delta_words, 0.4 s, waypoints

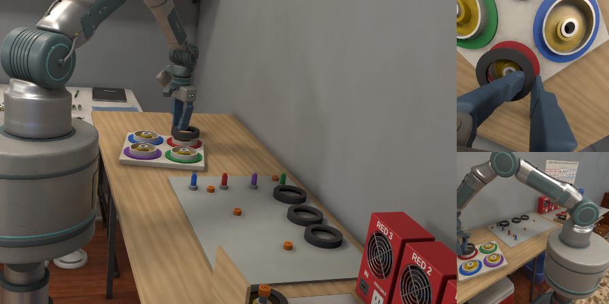R -104 610 1919, 0 100 1, -64 0 77, 16. Base. Camera 676, 4 33 94, 99 -11 0

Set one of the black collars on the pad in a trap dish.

R right 1 down 12 tipaway 0 close 16
